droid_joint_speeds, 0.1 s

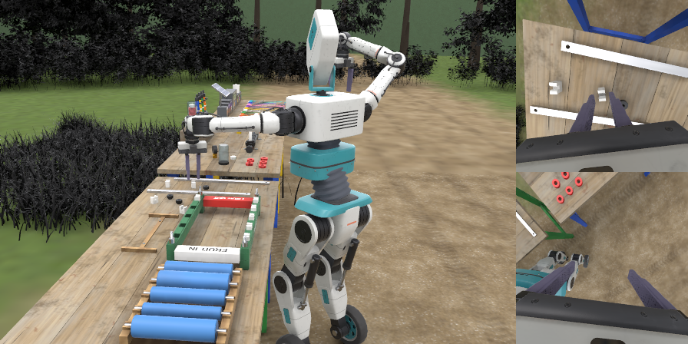R joints 9 130 19 96 -45 108 -162, 309 -403 427, 0 0 -100, 0 -100 0, 128. L joints 86 57 -94 83 89 -82 1, 510 374 56, 0 0 -100, -43 -90 0, 34. Torso joints 369. Base. Camera -1280 1467 721, 73 -61 -29, -64 -77 1

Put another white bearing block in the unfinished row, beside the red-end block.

[0.00, 0.00, 0.00, 0.00, 0.00, 0.00, 0.00, 0.00, -0.12, -0.04, -0.02, -0.05, -0.05, 0.13, -0.07, 0.73, 0.000, 0.000, 0.000, 0.00]
